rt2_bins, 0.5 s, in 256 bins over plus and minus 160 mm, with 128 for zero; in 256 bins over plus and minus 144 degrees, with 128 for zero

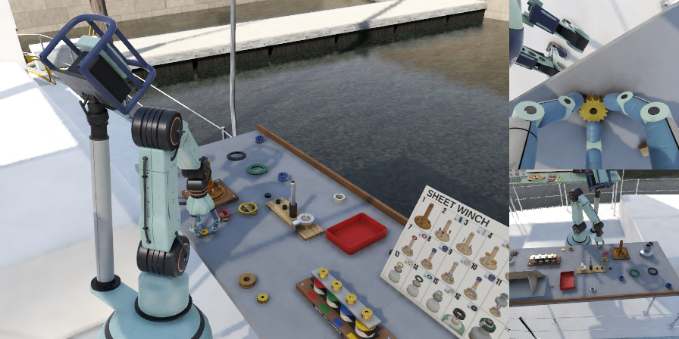R 216 104 15, 0 0 -100, 99 14 0, 28, tips 0 -22 147, 18 10 147, -20 11 147. Base. Camera -633 -838 941, 67 56 -49, 61 -79 -5

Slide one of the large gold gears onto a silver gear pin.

0 131 139 145 128 127 130 233 128 130 127 125 126 126 131 127 126 128 128 128
